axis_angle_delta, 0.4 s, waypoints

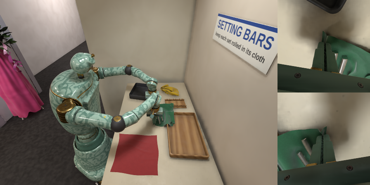R 616 -104 26, -1 1 -100, -100 0 1, 2. L 607 95 25, -1 -1 -100, 100 1 -1, 2. Base. Camera 577 -816 786, -7 82 -57, 100 5 -5

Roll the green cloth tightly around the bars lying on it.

right position: -2.2 0.0 0.0; rotation: -0.12 0.97 0.19 0.2; gripper: 0.3
left position: -2.0 0.1 0.1; rotation: 0.64 0.36 -0.68 0.4; gripper: 0.3
base: 0.0 0.0 0.0
